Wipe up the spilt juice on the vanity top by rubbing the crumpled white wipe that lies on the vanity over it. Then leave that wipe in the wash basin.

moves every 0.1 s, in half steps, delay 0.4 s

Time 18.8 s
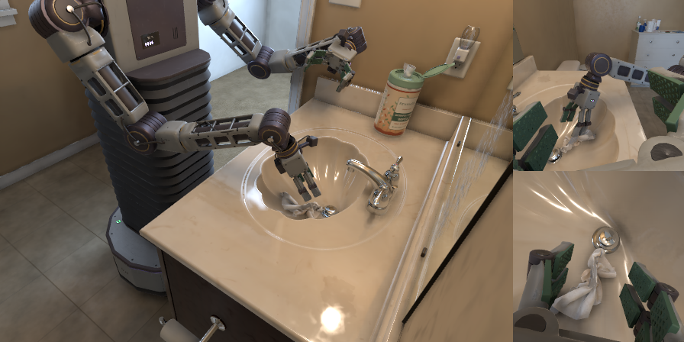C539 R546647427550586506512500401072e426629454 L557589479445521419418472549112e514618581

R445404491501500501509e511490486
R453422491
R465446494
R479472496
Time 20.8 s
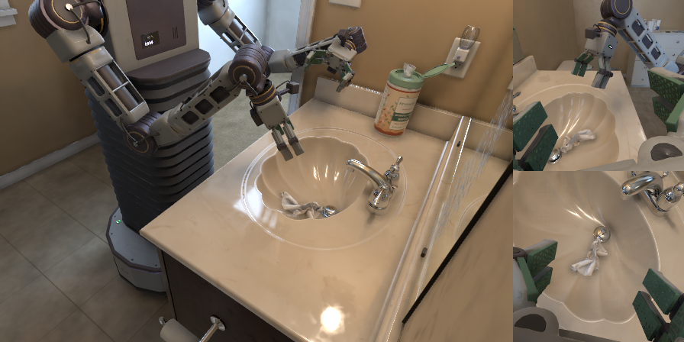C539 R529614425549587506513500401099e428627450 L557589479445521419418472549112e514617581

hold
hold
hold
hold
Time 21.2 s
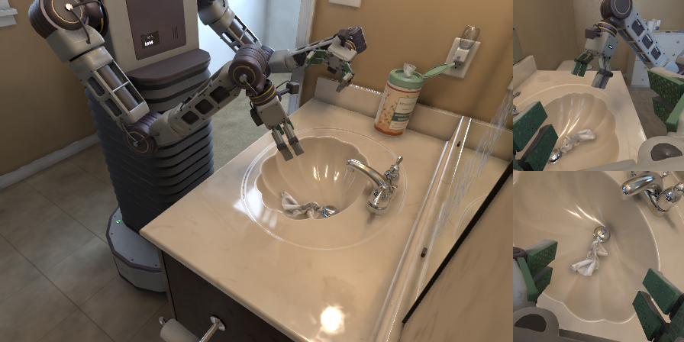C539 R529614425549587506513500401099e428627450 L557589479445521419418472549112e514617581

done
